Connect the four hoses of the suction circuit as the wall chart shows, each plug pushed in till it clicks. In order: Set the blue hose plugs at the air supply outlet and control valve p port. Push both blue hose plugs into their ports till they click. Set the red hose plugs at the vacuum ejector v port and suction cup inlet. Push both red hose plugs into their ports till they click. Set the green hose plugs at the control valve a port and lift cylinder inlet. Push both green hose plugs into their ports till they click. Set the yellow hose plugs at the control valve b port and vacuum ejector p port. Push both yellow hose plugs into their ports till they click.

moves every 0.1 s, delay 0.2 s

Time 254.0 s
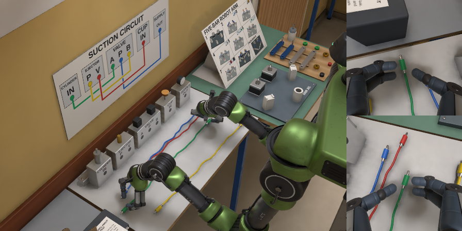C544 R534836596510589545597501477028t500477629i512522630m488522630e618820536 L455836488462589474441499581027t500523629i512478630m488478630e555820448

R502516502481508505500 L499516499512493485500
R502514502484507504500 L500514499511494487500
R501512501487505503500 L500511499509495490500
R501508500492503502500 L500508499505497494500
R501507500 L501508499t500501501m500500501
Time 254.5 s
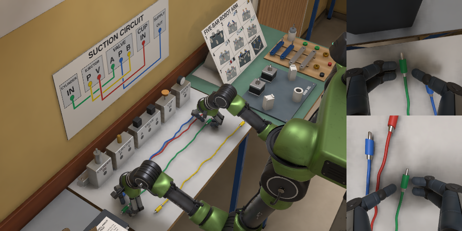C544 R534843597507598519594500465028t500477629i512522630m488522630e616820539 L454844488485598487433500574027t500523629i512478630m488478630e548819449

L501508499500499498500m500499502
Rm500501501
Rt500499502
Rm500501502 Lt500502502
Lt500502503m500499503
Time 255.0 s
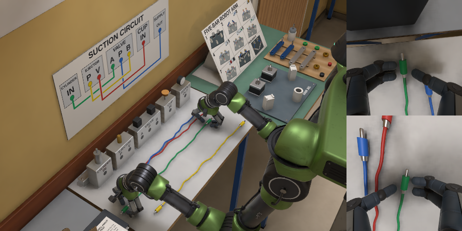C544 R534844597504599512593500463027t500478628i512522630m488522629e616819541 L454844488490599492431499572027t500522628i512478630m488478629e546818449

hold
Rt500503501i500495500m500496501 Lt500497502i500505500m500503502
Rt500504501 Lt500496501m500504501
L501508499
Rt500504501i500495500m500496501 Lt500496501i500505500m500504501
Rt500503501m500496501 Lt500496501m500504501
Rt500503501m500496501
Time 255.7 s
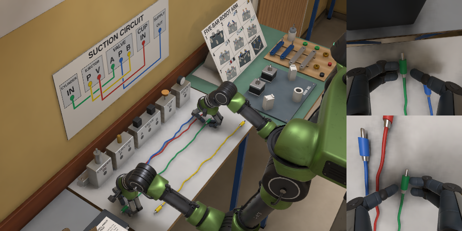C544 R533844597504599512593501463020t500481628i512517630m488518629e616819541 L454844489490599492431499572020t500519628i512483630m488482629e546818449

Rt500505498i500495498m500496499 Lt500498499i500502499m500502500
Rt500510494i500492495m500494497 Lt500492496i500507497m500506498
Rt500511494i500491495m500494497 Lt500490494i500509495m500507497
Rt500508497m500495499 Lt500492496i500508496
Rt500506498i500493497 Lt500494498m500504500
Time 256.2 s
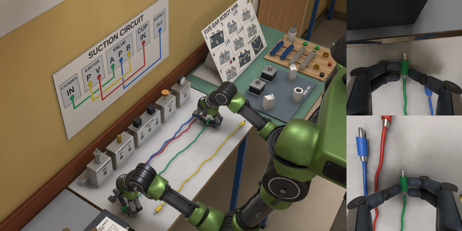C544 R534845597505599512593500463008t500487626i512513629m488512627e616819541 L454845489491599491431500572010t500513626i512487630m488487627e546818449

Rt500504499i500494498m500497501 Lt500495499i500507497m500503501
Rt500504499 Lt500496500i500506498
Rt500503500m500498501 Lm500502501
Ri500495499 Lt500497500i500506498m500502501
Rt500502500m500499501 Lt500498500i500505498
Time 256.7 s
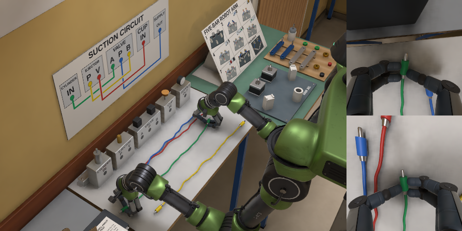C544 R534845597505599512593500463007t500488626i512513630m488512628e616819541 L454845488491599491431500572007t500512626i512487630m488488627e546818449

Rt500503499i500494498m500498500 Lt500497499i500506497
R502502499t500509495i500490495m500493498 L502503499t500491495i500511494m500507498
R503498499t500515490i500485492m500489495 L502500499t500486491i500515492m500511496
R506492500m500489495 L504494500
R511486500i500485492m500489495 L508488502
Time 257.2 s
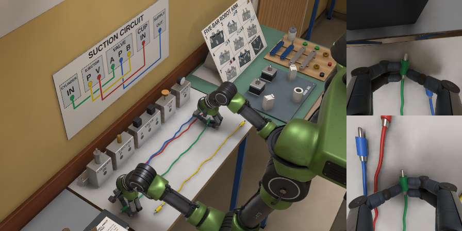C544 R534845597505599512593500463007t500488626i512512630m488511628e616819541 L454845488491599491431500572007t500512626i512487630m488489627e546818449

R519484501t500511494i500487494m500491496 L514485505t500486491i500515492m500511495
R526486502t500509495i500489494m500492497 L520485507t500489494i500513493m500509496
R531493502 L524492509t500491496i500511494m500508497
R532499502500500500500t500510495 L525498509i500512494
R529506502 L523505509m500508496
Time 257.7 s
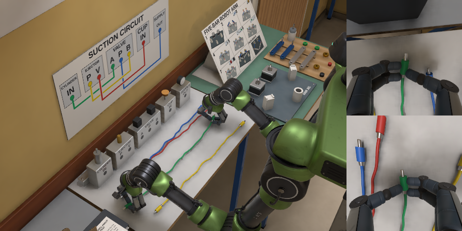C544 R540840597505599512593500463006t500489626i512512631m488511629e618820540 L459841490491599491431500572006t500510625i512487631m488489629e548819449

R525509502 L520509507
R517510501 L513510505
R511509500 L508509502
hold
hold
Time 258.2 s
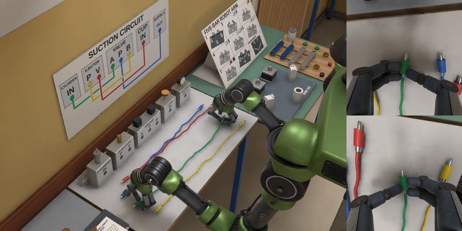C544 R550842598505599512593500463006t500489627i512512631m488511629e625821536 L467843493491599490431500572006t500511626i512487632m488489629e554820448

L501500500
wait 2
Rt500509495i500490495m500493497 Lt500492495i500511493m500507496
Rt500501499i500498498m500500499 Lt500500499i500503496m500500498
Rt500492502i500507500m500508501 Lt500509503i500494499m500492501
Rt500489503i500510500m500511501 Lt500512503i500491499m500490501
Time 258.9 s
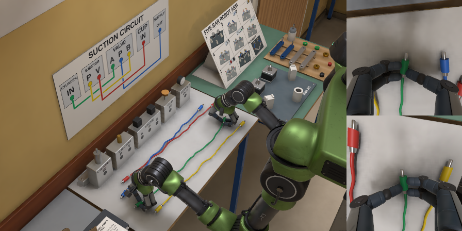C544 R551844598505599512593500463006t500489627i512512631m488511630e627822535 L467844493491599491431500572006t500511626i512487632m488489629e555820447

Rt500488502i500510499m500511501 Lt500512503i500490500m500489502
R501500500t500493501i500506500m500506500 Lt500506501i500494500m500494501
Rt500498500i500502500m500502500 Lt500503501
hold
R500498500 L501499500
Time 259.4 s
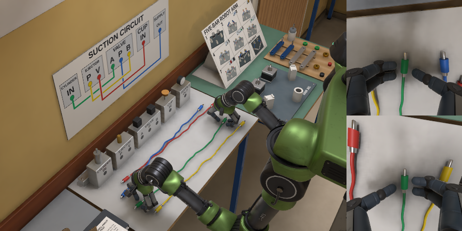C544 R551844598505599512593500463029t500476629i512522630m488522630e627822535 L467844493491599491431500572028t500523629i512478630m488478630e555820447

R500494500500501500500 L501497500
R499488504500502500500 L501493500499501501500t500501501
R497481509500504500500 L500487500498501503500
R495478518500504500500 L499483502495502506500t500499500
R491479527500505500500 L496480506493503509500
R488485535500505500500 L492481511491503511500
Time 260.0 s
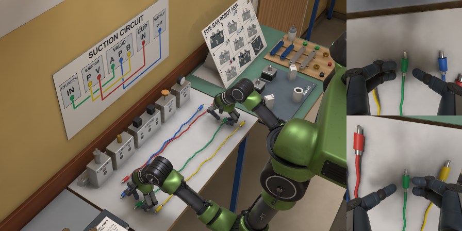C544 R550841599506599512592500461028t500477629i512522631m488522630e625821537 L467842493490599490431500573029t500524630i512478630m488478630e555820447

R486491540500505500500 L488483514490504513500
R486498542500505500500 L486487516489504513500
R486504542501504500500 L485489517489504513500
R488511537501504501500 L485490517489504513500
R491517530501504501500 L485491517489504513500
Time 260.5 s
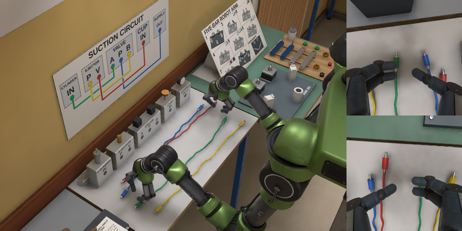C544 R546835613507599511589499455028t500477629i512522631m488522630e615818547 L463835497474594479435499576028t500523630i512478630m488478630e553819451

R494519520501504501500 L485491517490504513500
R497517511501504500500 L486492516490504513500
R501512503 L489494513491504512500
R506507496 L492496509492503510500
R512503490 L496497505494502507500
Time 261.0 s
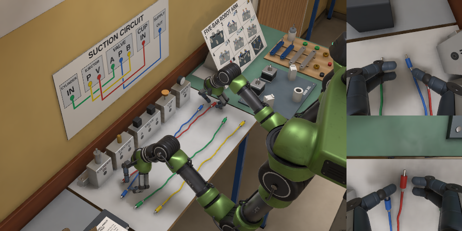C544 R542841625507599511586500450028t500477629i512522631m488522630e611816552 L456831504457584467439500579028t500523630i512478630m488478630e551818456

R517500485
R520500483
R520499482
R519500484
R515500487
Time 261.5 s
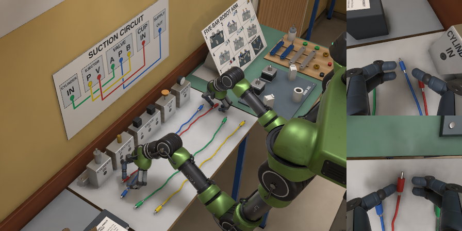C544 R546843621507599512586500449028t500477629i512522631m488522630e615818548 L454830507448577462441501581028t500523630i512478630m488478630e551818458

R510498491
R505495496
R500488500501499500500
R495481503504497499500
R489476504508494497500
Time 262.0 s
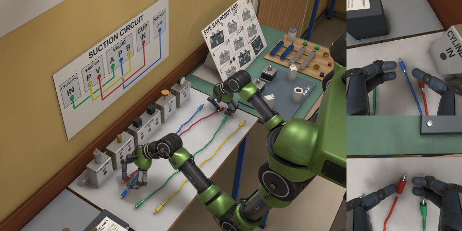C544 R552843616507599511586500449028t500477629i512522631m488522630e620820544 L454830507448577462441501581028t500523630i512478630m488478630e551818458

R481474504513491495500
R474477502517488494500
R467481499519487493500
R464487495519487493500
R462491493519487493500
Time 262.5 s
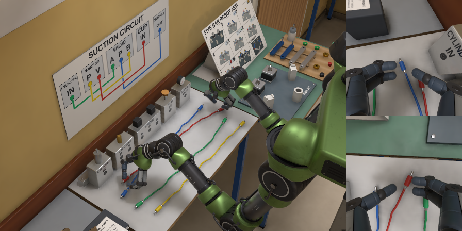C544 R546835618510597524590502456028t500477629i512522631m488522630e615818546 L454830507448577462441501581028t500523630i512478630m488478630e551818458

R463494492519486493500
R465496492519486494500
R472497493517487494500
R480498495514490496500
R488498497510493497500
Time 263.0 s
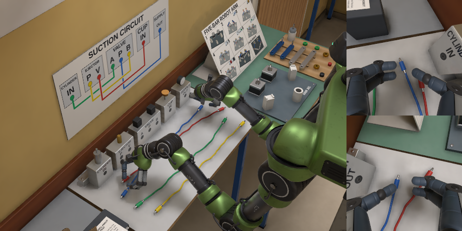C544 R531831617512585551597501475028t500477629i512522631m488522630e610817543 L454830507448577462441501581028t500523630i512478630m488478630e551818458

hold
R498500499
R500500499501499500500
hold
hold
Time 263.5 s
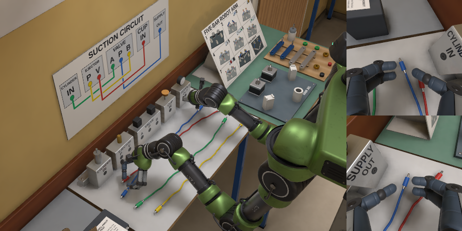C544 R525830616510577563599500485028t500477629i512522631m488522630e609818541 L454830507448577462441501581028t500523630i512478630m488478630e551818458

hold
R501501501497501501500 L499501499502499498500
R502503502494502502500 L498503498505498496500
R502507504488504503500 L496508497508496492500
R502512505484506504500 L495512496511494488500
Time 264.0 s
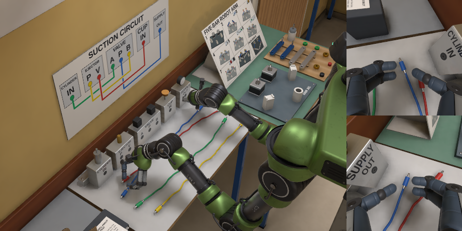C544 R525830616510578562599500485028t500477629i512522631m488522630e610818541 L454830507449577462441500581028t500523630i512478630m488478630e551818458

R501515505482507505500 L496516495513493486500
R501517504481507505500 L497518496514493485500
R501518502481506505500 L498518497514493486500
R502518502481506505500 L499518498514493485500
R501517502481506505500 L499517498513493485500
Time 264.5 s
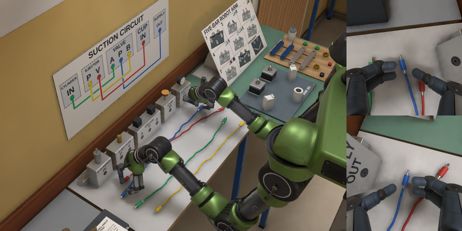C544 R526836618509590543597501476028t500477629i512522631m488522630e607816546 L452837506466590472434499575028t500523630i512478630m488478630e547817458

R501516502481507505500 L499516498513493486500
R501513501483506504500 L499513498512494488500
R501510501487505504500 L500511499509495491500
R501508500 L500508499506497494500
R501506500496501501500 L501507499
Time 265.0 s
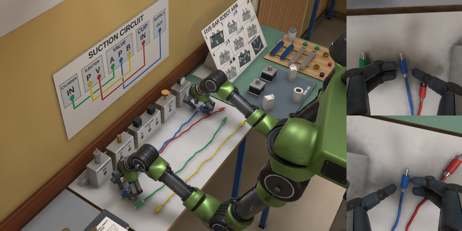C544 R526844618506598517595500468028t500477629i512522631m488522630e605814551 L452844505487598487427499568028t500523630i512478630m488478630e542815457

L501507499m500500501
hold
Rt500500501m500500501
Lt500501501m500500502
Rm500500502
Rt500499502
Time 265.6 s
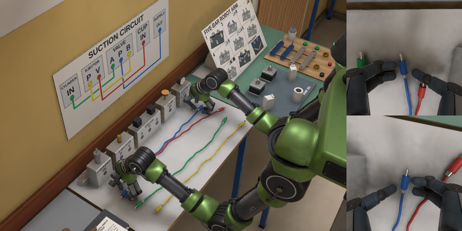C544 R526844618504599512594501466028t500477629i512522631m488522630e604813553 L452844506490599492426498567028t500522629i512478630m488478630e541815456

Rt500504501i500495500m500496501 Lt500496501i500505500m500504501
hold
Ri500495500m500496501 Lm500504501
Rt500504501i500495500m500496501 Lt500496501i500505500m500504501
Rt500504501m500496501 Lt500496501i500504500m500504501
Rt500500501i500499500m500500501 Lt500496501
Rt500506497i500494497m500495498 Lt500494497i500505498m500504499
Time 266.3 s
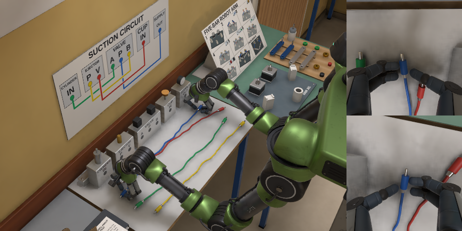C544 R525844618504599512594501466018t500482629i512516631m488517630e604813553 L451844506490599492426498567018t500518629i512483630m488483630e541815456

Rt500510494i500491496m500492497 Lt500490494i500508496m500507497
R502505499 Li500508496m500507497
Rt500507497 Lt500494498m500505500
Rt500505498m500497500 Li500506498
Rt500504499i500495498m500498500 Lt500496499m500502501
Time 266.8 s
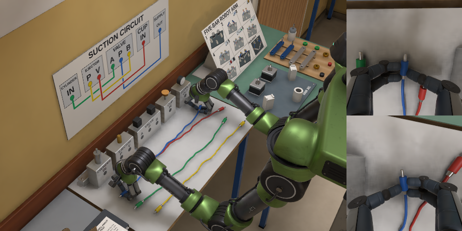C544 R526845618504599512594500466007t500487626i512512629m488511627e604813553 L452845505491599491426499567007t500512625i512487629m488489627e541815456

Rt500503500i500496499m500499501 Lt500497499
R501503499 Lt500497500i500505498m500501501
Rt500504499i500495498m500498500 Lt500497499m500502501
R501502499t500510494i500490495m500493497 L501501500t500491495i500510495m500506498
R501501499t500515490i500486492m500489495 L502497500t500485490i500515492m500511495
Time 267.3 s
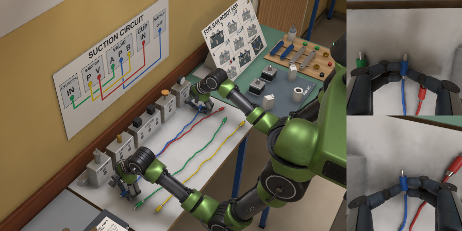C544 R526844618504599512594500466008t500487627i512513630m488511628e604813553 L452845505491599491426499567008t500512626i512487630m488489628e541815456

R501497499500496501500t500515490 L503490502499504500500
R501493499501492502500m500489495 L504480504499508501500m500511495
R502487499501487504500t500514491i500486492 L507470509500515502500t500489494i500513494m500509496
R502482499500483506500t500511494i500488494m500490495 L511463514500519502500t500491495i500511495m500508497
R502479500500480507500t500509496i500489495m500492496 L515460521500523502500
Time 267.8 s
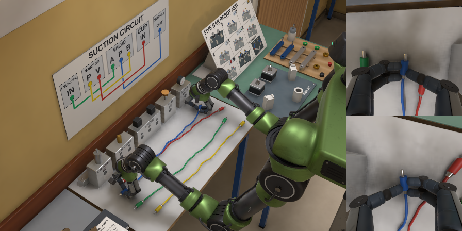C544 R526844618503599512596501471005t500489625i512512630m488511629e605814553 L452841506490599491429500570006t500511626i512487630m488489629e540815457

R502478500499478507500 L519461528500524502500
R502477500499478507500 L523467534500524501500
R502477500499478507500t500511493i500488493m500491495 L527474539500524501500
R502476500500478507500t500510494i500489494m500491496 L529481542500524501500
R501476499500478507500 L532488543500525502500
